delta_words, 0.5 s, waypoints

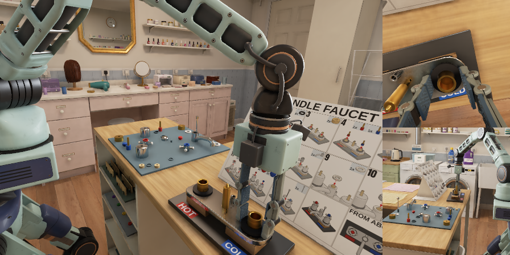R 134 293 348, 0 100 -1, 64 -1 -77, 46. Base. Camera 362, 1 31 95, 100 -3 0

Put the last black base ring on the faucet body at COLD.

R right 1 tipaway 0 open 13 B500500500
